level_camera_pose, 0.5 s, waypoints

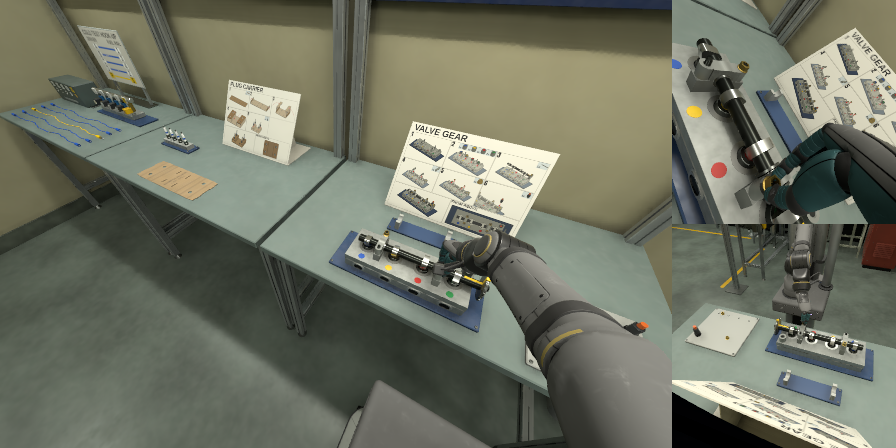R 255 487 334, -1 100 -1, 13 1 99, 1, tips 11 29 105, 14 49 106, 5 37 55. Base. Camera 596, 0 71 71, 100 0 0
R564622333499600499513501599001t500500500i500500500m500500500 B500500500

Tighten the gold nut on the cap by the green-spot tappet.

R564622334500600500597500524000t504516495i502486494m500500499
